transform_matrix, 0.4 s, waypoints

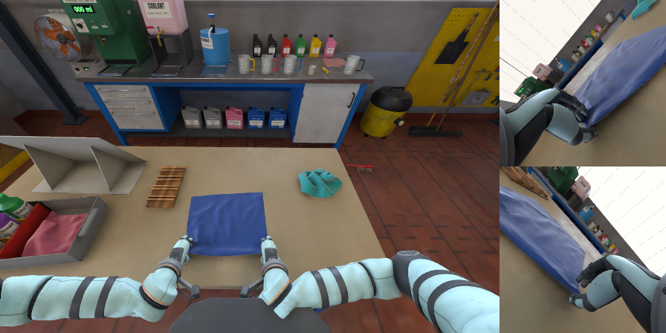R 309 -50 873, 30 0 -96, 96 0 30, 22, tips 12 22 104, 17 57 105, 4 57 105. L 310 195 873, 30 0 -96, -96 0 -30, 24, tips 13 -21 104, 18 -58 105, 3 -58 105. Base. Head 0 45. Camera 84 1 1504, 69 0 -72, 0 -100 0
right matrix: 0.003 0.955 0.296 0.309 1.000 -0.003 0.000 -0.050 0.001 0.296 -0.955 0.873; gripper: 0.022; thumb: 0.012 0.022 0.104; index: 0.017 0.057 0.105; middle: 0.004 0.057 0.105
left matrix: 0.002 -0.955 0.295 0.310 -1.000 -0.002 0.002 0.195 -0.001 -0.295 -0.955 0.873; gripper: 0.024; thumb: 0.013 -0.021 0.104; index: 0.018 -0.058 0.105; middle: 0.003 -0.058 0.105
base: 0.000 0.000 0.000
head: 0.001 0.785

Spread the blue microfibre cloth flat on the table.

right matrix: 0.003 0.961 0.278 0.305 1.000 -0.003 0.000 -0.050 0.000 0.278 -0.961 0.872; gripper: 0.039; thumb: 0.012 0.013 0.104; index: 0.018 0.065 0.106; middle: 0.004 0.065 0.105
left matrix: 0.002 -0.959 0.282 0.305 -1.000 -0.002 0.000 0.194 0.001 -0.282 -0.959 0.873; gripper: 0.039; thumb: 0.013 -0.014 0.104; index: 0.018 -0.065 0.105; middle: 0.003 -0.065 0.105
